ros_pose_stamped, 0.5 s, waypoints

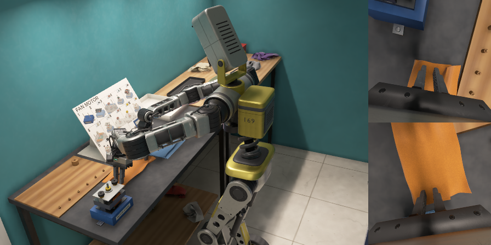R 431 161 17, 1 26 -97, 100 -2 0, 18. L 432 358 16, 1 26 -97, 100 -2 0, 18. Base. Camera -476 1312 970, 44 -76 -47, -88 -47 -7
right_pose: {position: {x: 0.4310, y: 0.1613, z: 0.0166}, orientation: {x: -0.709, y: -0.693, z: -0.095, w: 0.091}}
right_gripper: {position: 0.0175}
left_pose: {position: {x: 0.4320, y: 0.3580, z: 0.0164}, orientation: {x: -0.710, y: -0.693, z: -0.093, w: 0.091}}
left_gripper: {position: 0.0183}
base: {forward: 0.0000, left: 0.0000, turn_left: 0.000}

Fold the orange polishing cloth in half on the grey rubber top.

right_pose: {position: {x: 0.4119, y: 0.1593, z: 0.0151}, orientation: {x: -0.710, y: -0.692, z: -0.093, w: 0.091}}
left_pose: {position: {x: 0.4170, y: 0.3577, z: 0.0154}, orientation: {x: -0.709, y: -0.693, z: -0.092, w: 0.091}}
base: {forward: -0.0001, left: 0.0000, turn_left: 0.000}
